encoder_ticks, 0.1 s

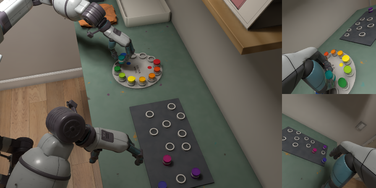R joints 99 60 -34 123 -115 100 -135, 681 -306 227, 0 0 -100, 100 0 0, 119, tips 21 -14 152, 30 130 154, 6 130 155. L joints 119 75 -78 121 68 -65 39, 703 331 98, 1 0 -100, -98 18 -1, 23, tips 21 -36 153, 34 -80 154, 9 -80 154. Torso joints 283. Base. Camera 732 -805 1088, 4 67 -74, 100 -6 0
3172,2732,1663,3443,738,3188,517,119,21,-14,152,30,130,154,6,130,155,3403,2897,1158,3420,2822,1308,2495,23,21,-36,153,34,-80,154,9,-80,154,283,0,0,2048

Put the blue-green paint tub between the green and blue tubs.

3172,2731,1661,3441,737,3188,516,119,21,-14,152,30,130,154,6,130,155,3378,2942,1159,3428,2828,1335,2470,8,22,-51,149,33,-73,152,9,-73,151,283,0,0,2048
